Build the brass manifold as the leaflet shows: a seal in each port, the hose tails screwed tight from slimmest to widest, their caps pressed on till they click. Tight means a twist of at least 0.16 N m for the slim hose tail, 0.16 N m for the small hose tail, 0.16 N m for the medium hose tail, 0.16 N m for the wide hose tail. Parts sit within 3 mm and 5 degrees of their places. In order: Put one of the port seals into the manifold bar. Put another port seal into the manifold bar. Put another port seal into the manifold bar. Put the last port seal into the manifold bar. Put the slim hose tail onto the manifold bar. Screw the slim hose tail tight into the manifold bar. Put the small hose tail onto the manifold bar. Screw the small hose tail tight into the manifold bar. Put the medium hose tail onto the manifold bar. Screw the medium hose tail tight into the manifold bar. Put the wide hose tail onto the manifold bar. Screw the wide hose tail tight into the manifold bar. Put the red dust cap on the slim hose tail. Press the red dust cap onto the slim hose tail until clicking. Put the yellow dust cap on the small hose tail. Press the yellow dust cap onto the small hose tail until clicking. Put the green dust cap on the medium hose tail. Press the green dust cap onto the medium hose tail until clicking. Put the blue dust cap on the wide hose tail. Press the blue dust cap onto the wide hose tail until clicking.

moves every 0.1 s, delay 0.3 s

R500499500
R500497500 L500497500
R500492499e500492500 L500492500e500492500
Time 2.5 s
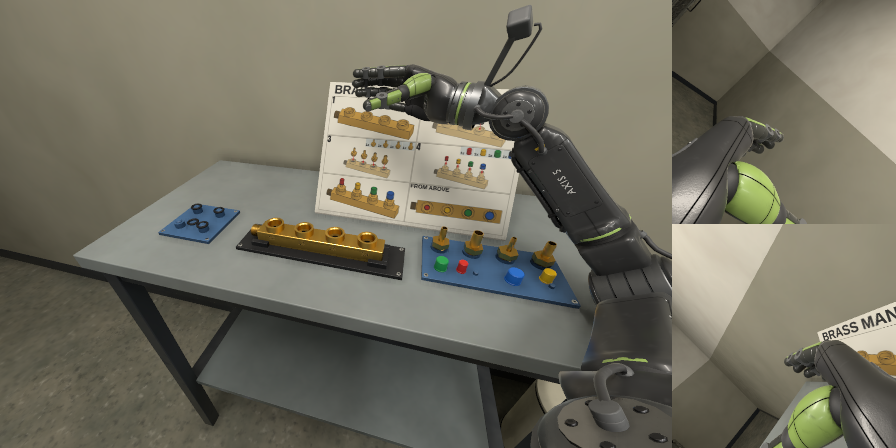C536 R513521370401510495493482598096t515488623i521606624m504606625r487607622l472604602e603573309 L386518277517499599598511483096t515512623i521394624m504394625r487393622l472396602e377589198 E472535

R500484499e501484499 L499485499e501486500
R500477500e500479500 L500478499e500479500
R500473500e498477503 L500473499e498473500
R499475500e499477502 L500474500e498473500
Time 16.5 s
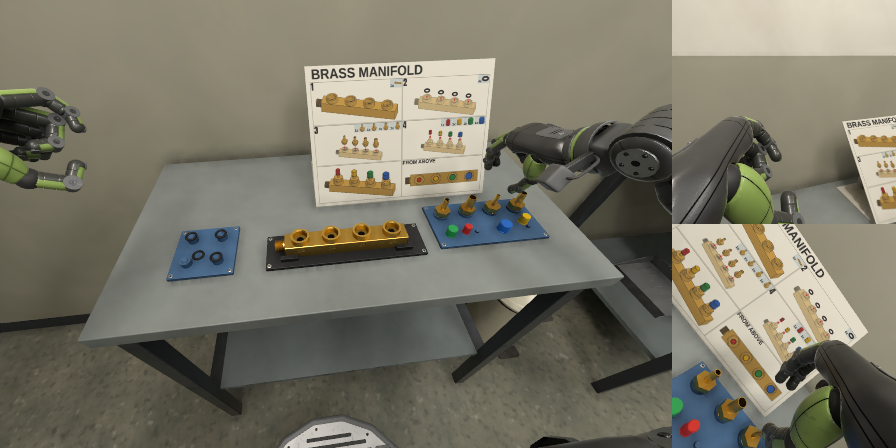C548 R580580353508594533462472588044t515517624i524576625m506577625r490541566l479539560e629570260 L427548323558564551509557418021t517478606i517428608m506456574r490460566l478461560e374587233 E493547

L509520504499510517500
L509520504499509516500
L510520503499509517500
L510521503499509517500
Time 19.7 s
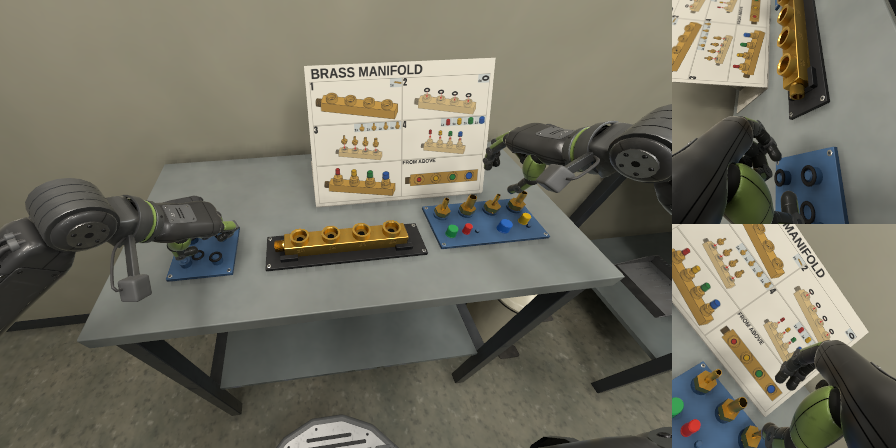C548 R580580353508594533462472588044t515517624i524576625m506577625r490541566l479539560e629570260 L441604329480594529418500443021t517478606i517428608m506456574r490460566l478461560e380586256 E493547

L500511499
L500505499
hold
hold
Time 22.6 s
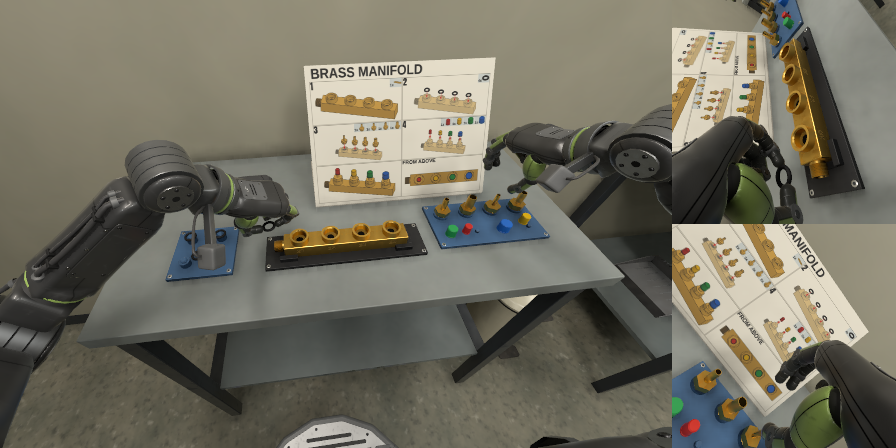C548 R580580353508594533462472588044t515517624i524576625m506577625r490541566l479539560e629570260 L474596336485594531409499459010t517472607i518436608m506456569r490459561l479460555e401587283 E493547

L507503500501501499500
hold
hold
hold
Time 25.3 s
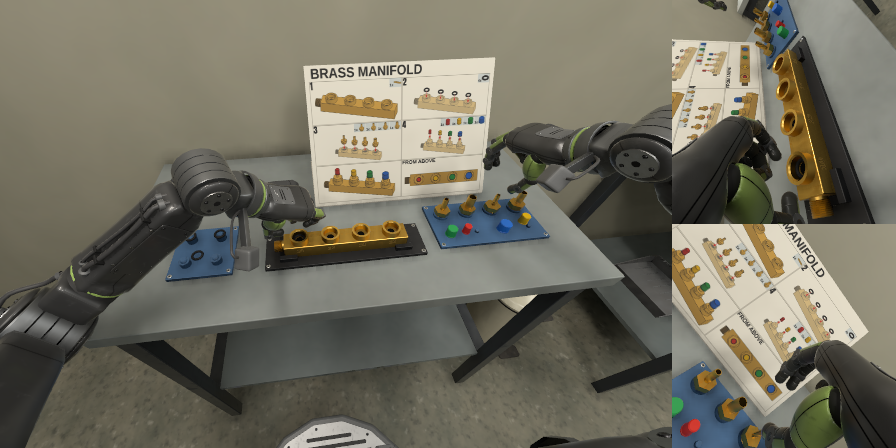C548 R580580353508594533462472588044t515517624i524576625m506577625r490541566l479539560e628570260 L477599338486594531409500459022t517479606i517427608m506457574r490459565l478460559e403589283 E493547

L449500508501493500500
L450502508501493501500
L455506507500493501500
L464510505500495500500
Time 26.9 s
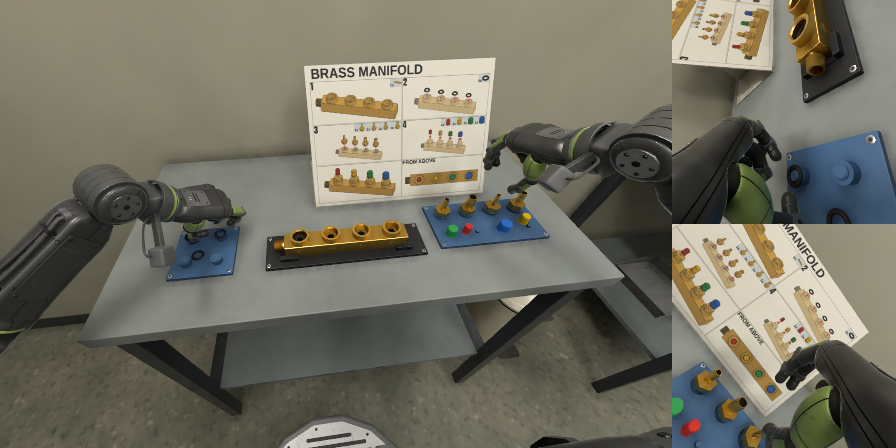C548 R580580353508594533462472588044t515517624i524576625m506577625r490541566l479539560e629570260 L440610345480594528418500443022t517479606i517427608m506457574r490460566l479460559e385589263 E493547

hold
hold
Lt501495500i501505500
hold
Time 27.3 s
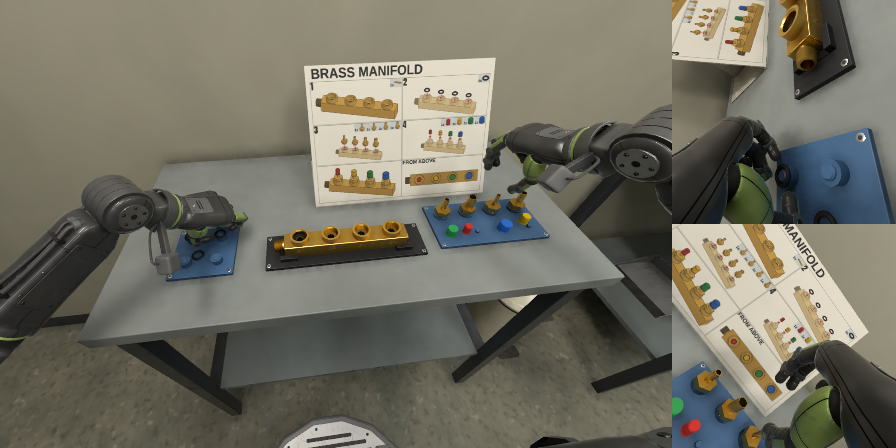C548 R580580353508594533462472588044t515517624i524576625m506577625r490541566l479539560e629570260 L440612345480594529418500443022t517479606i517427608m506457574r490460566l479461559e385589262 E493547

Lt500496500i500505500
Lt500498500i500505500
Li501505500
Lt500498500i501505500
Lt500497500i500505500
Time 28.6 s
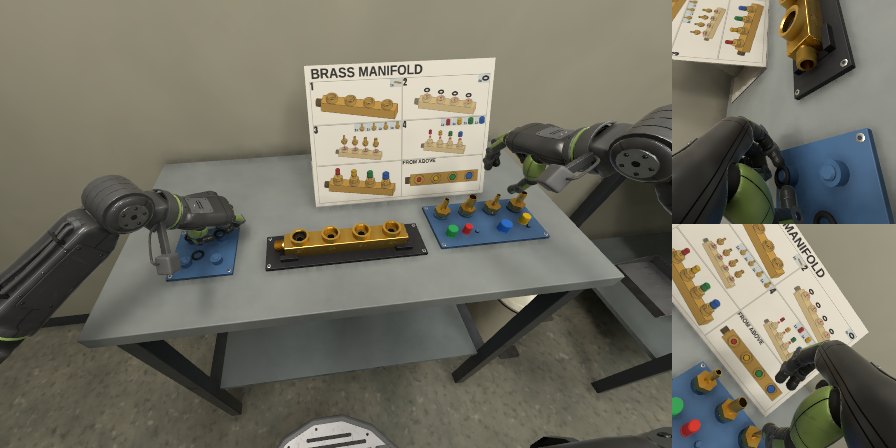C548 R580580353508594533462472588044t515517624i524576625m506577625r490541566l479539560e629570260 L440612345480594528418500443011t517472606i518437608m506457571r490460563l479460557e385589263 E493547

L524469497500504500500
L539476495500505500500
L549486495500505500500
L551493495500505500500
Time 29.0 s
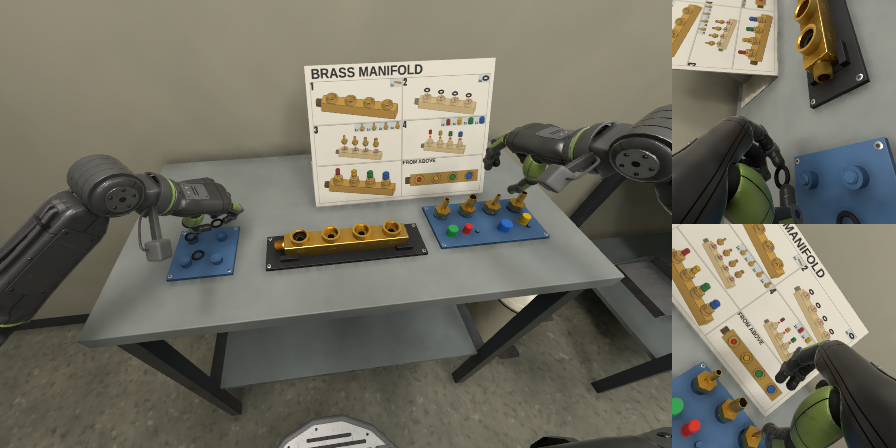C548 R580580353508594533462472588044t515517624i524576625m506577625r490541566l479539560e629570260 L442601345481594529416500445010t517472606i518437608m506457569r490460561l479460556e387585269 E493547

L553497494500505499500
L553499493500506499500
L552500493500506500500
L551500494500505500500
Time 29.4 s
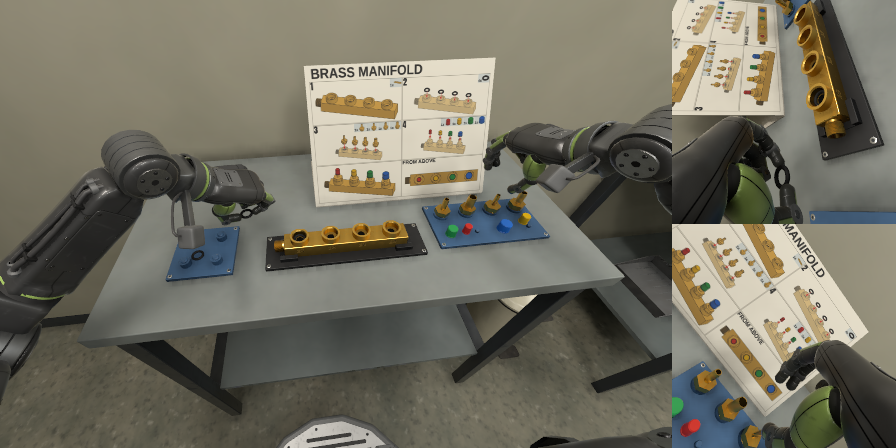C548 R580580353508594533462472588044t515517624i524576625m506577625r490541566l479539560e629570260 L464596343483594530412500452010t517472606i518437608m506457569r490460561l479460556e398586281 E493547

L547501494500505499500
L540502495500504499500
L529503496500503500500
L518503497501502500500
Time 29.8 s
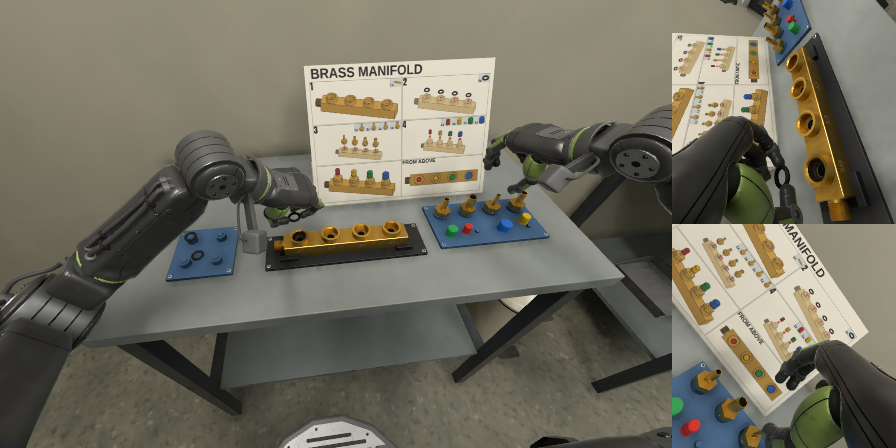C548 R580580353508594533462472588044t515517624i524576625m506577625r490541566l479539560e629570260 L486596340485594531409499459010t517472606i518437608m506457569r490460561l479460556e413587290 E493547

L508502498
L502500498500501499500
hold
hold
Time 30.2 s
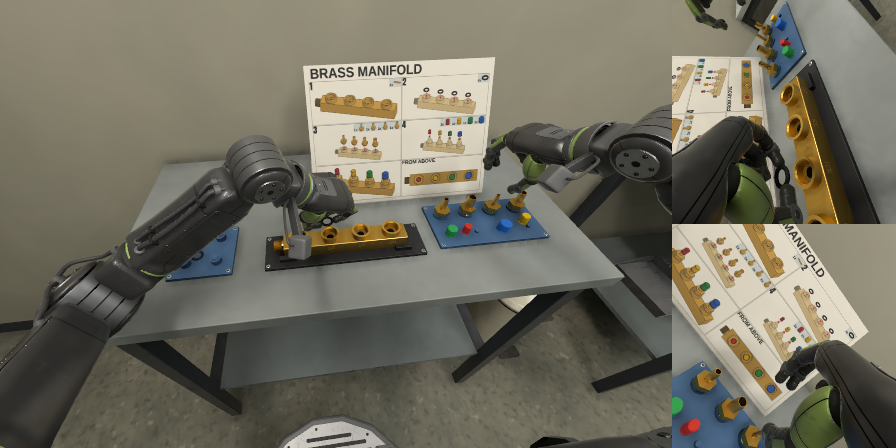C548 R580580353508594533462472588044t515517624i524576625m506577625r490541566l479539560e628570260 L498598339487594532407499463010t517472606i518437608m506457569r490460561l479460556e419587293 E493547

L499506499
L499512499
L499512499
L499509499
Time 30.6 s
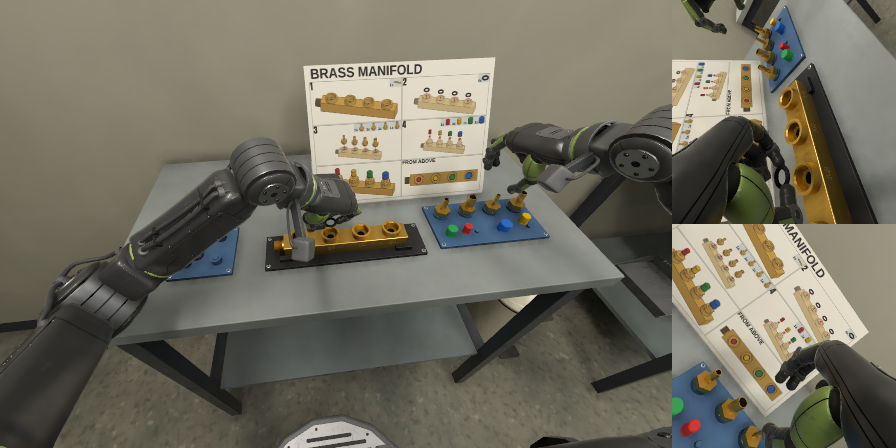C548 R580580353508594533462472588044t515517624i524576625m506577625r490541566l479539560e628570260 L498598339488594532407500463010t517472606i518437608m506457569r490460561l479460556e419588292 E493547

L499505499
hold
hold
Lt500499500i500502500
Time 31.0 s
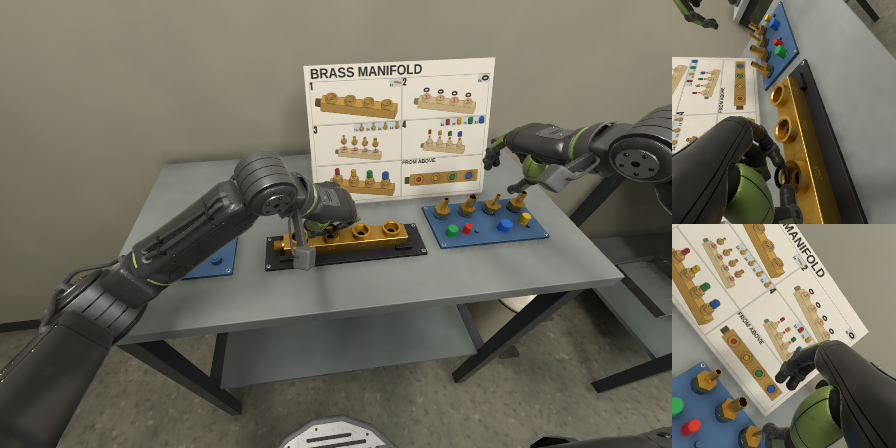C548 R580580353508594533462472588044t515517624i524576625m506577625r490541566l479539560e629570260 L498603339487594532407500463010t517472606i518437608m506457569r490460561l479460556e419590291 E493547

Lt500500499i500501500
Lt500502500i500498500
Lt499505500i499496500
Lt499508500i499491500m500500501r500500501l500500501
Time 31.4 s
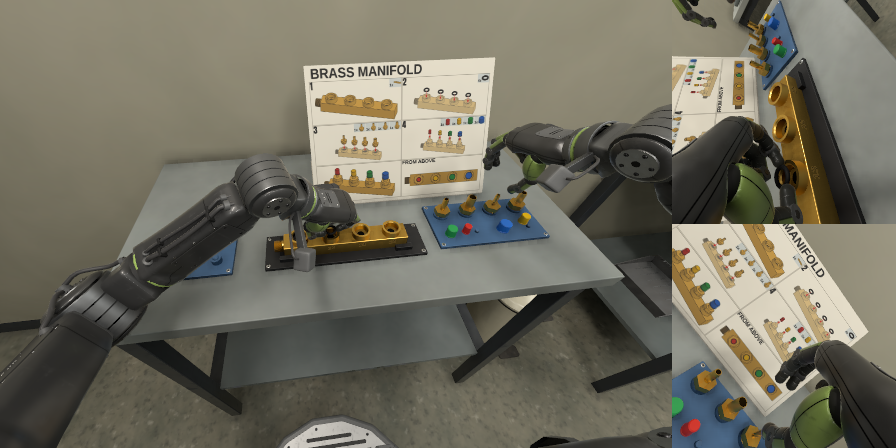C548 R580580353508594533462472588044t515517624i524576625m506577625r490541566l479539560e628570260 L498603339488594532407500463010t517472607i518437608m506457569r490460561l479460556e419590291 E493547

Li499490500m500500503r500500502l500500502
Lt500502500i499491500m500500504
Li500498500m500500504r500500502l500500502
L496495499500499500500i500501500r500500502
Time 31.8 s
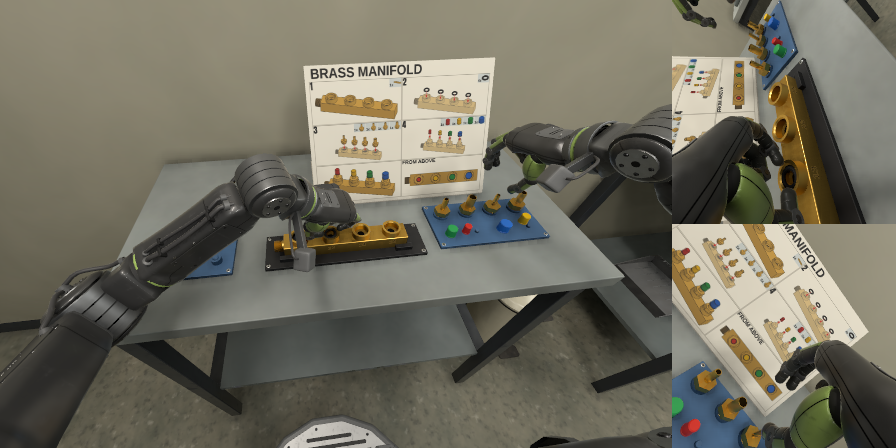C548 R580580353508594533462472588044t515517624i524576625m506577625r490541566l479539560e628570260 L498603339487594532407500463020t517479607i517431608m506457569r490460562l479460556e419590291 E493547

L489487499500498500500i500502500r500500502
L475484500500497500500l501500501
L459488501500496500500i500501500
L448492502501495500500
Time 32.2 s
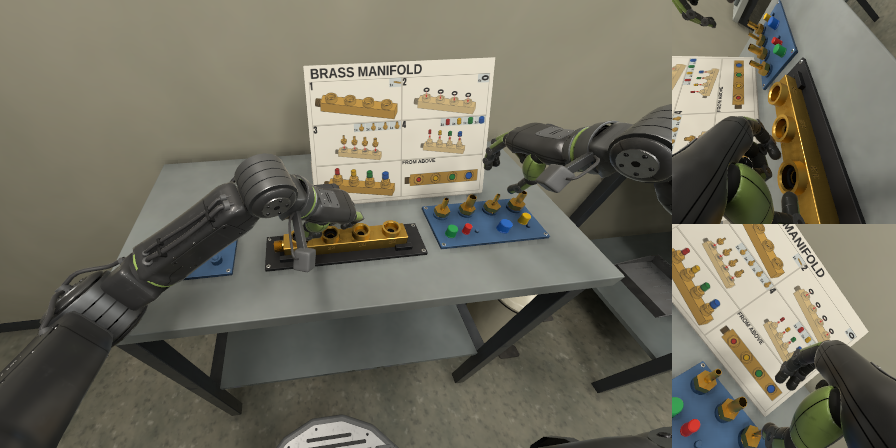C548 R580580353508594533462472588044t515517624i524576625m506577625r490541566l479539560e628570260 L497602339487594531407500462023t517479607i517426608m506457574r490460565l478461559e418589291 E493547

L444496502500495500500
L444498502500495500500
L444499502500495500500
L444499502500496500500
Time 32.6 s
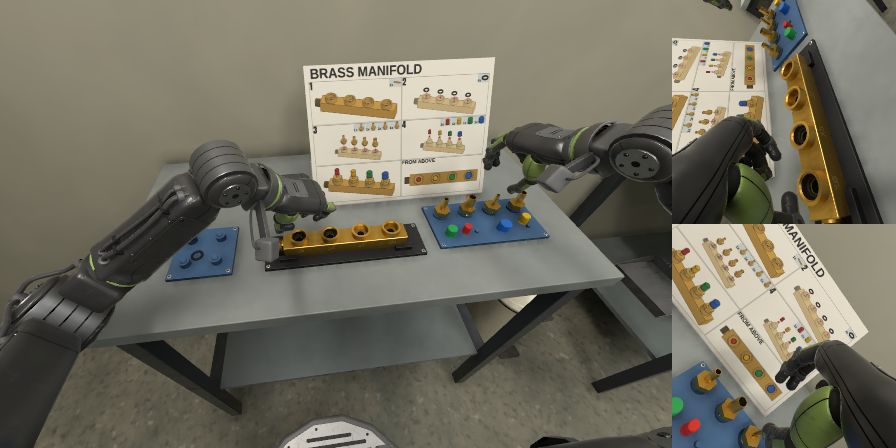C548 R580580353508594533462472588044t515517624i524576625m506577625r490541566l479539560e629570260 L479598340485594531410500457022t517479607i517427608m506457574r490460566l479461559e403587284 E493547

L445500502500496500500
L443500502500495501500
L443501502500495501500
L447503502500496500500
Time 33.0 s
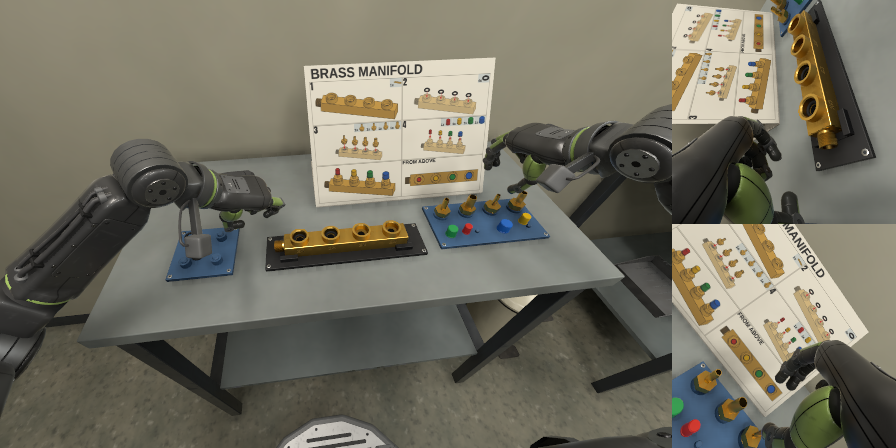C548 R580580353508594533462472588044t515517624i524576625m506577625r490541566l479539560e629570260 L455598341483594530413501451022t517479607i517428608m506457574r490460566l479461559e389585272 E493547

L452507501500496500500
L464511500500497501500
L480513500500498501500
L493511500500499500500
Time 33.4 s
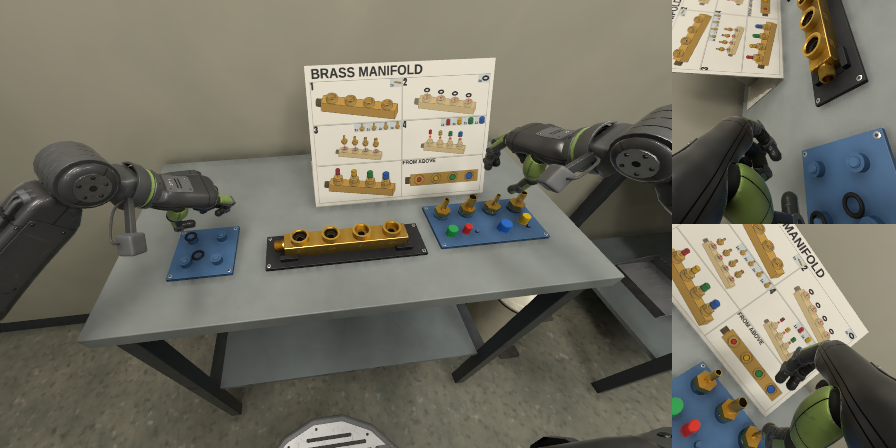C548 R580580353508594533462472588044t515517624i524576625m506577625r490541566l479539560e629570260 L432599343481594529416500445022t517479607i517428608m506457574r490460566l479461559e380582260 E493547

hold
L500500499
hold
hold
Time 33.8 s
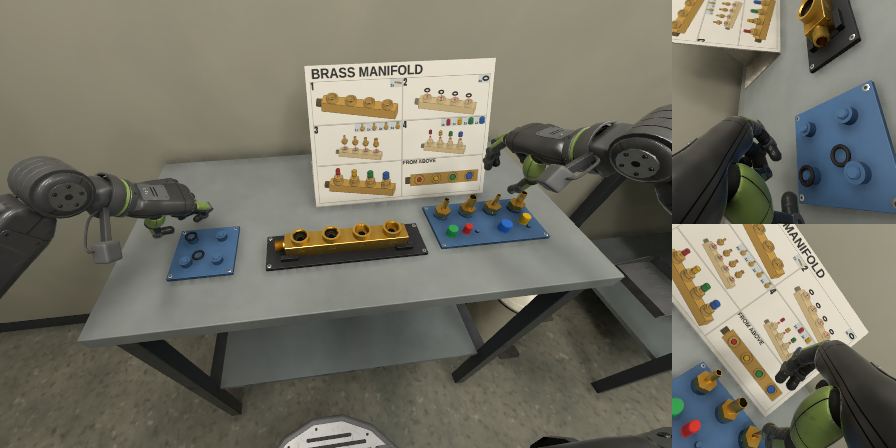C548 R580580353508594533462472588044t515517624i524576625m506577625r490541566l479539560e629570260 L424604343480594528418500443022t517479607i517428608m506457574r490460566l479461559e378583256 E493547

L500509499
L501517499
L501519499
L500514499
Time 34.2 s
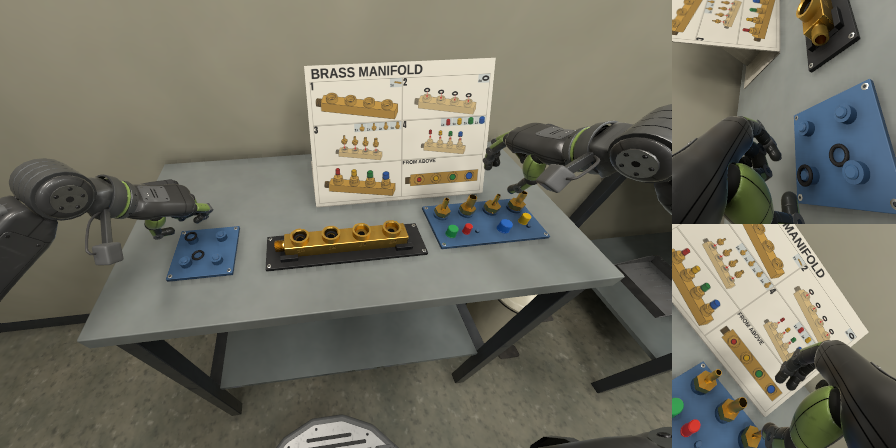C548 R580580353508594533462472588044t515517624i524576625m506577625r490541566l479539560e629570260 L424605343480594529418500443022t517479607i517428608m506457574r490460566l479461559e378583256 E493547

L500508498
hold
L500499499
hold
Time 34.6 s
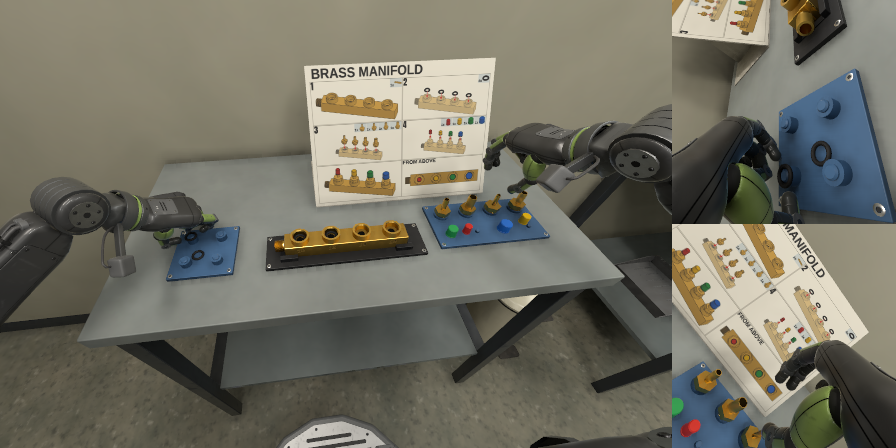C548 R580580353508594533462472588044t515517624i524576625m506577625r490541566l479539560e629570260 L425612343480594529418500443022t517479607i517428608m506457574r490460566l479461559e379585254 E493547

Lt501495500i501505500
hold
Lt500496500i500505500
Lt500498500i500505500
Li501505500
Lt500498500i500505500
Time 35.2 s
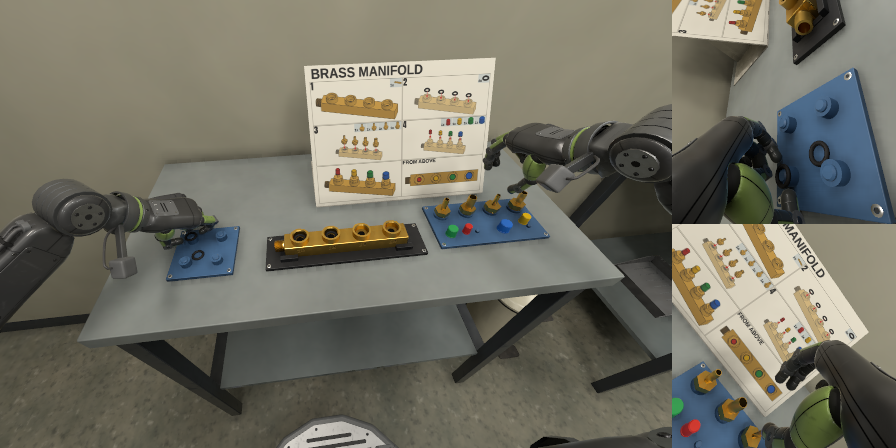C548 R580580353508594533462472588044t515517624i524576625m506577625r490541566l479539560e629570260 L425612343480594529418500443016t517475607i517432608m506457574r490460566l479461559e379585254 E493547

Lt500499500i500501500
Lt500499499i500501499m500500499r500500499l500500499
Lm500500497r500500498l500500498
Lt500497499i500504499r500500497l500500497
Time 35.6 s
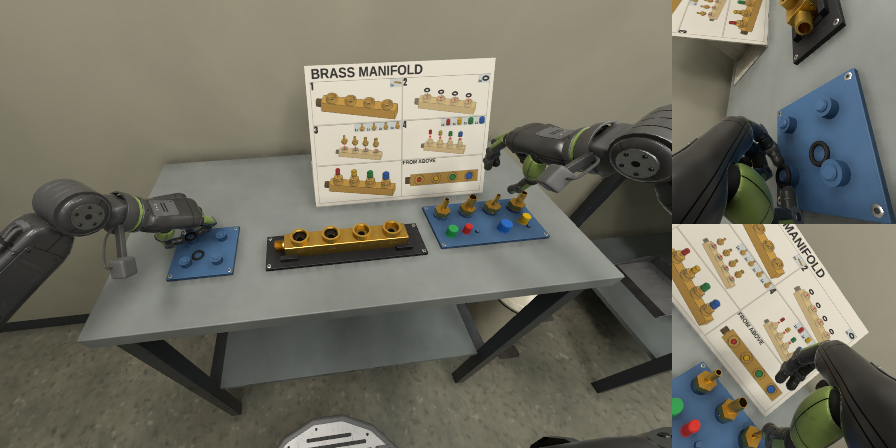C548 R580580353508594533462472588044t515517624i524576625m506577625r490541566l479539560e629570260 L425612343480594529418500443012t517474607i518436608m506457574r490460566l479461559e379585254 E493547

L500498499m500500497
L500491499m500500497r500499498l500499498
L501483499500501500500r499499498
L505472499
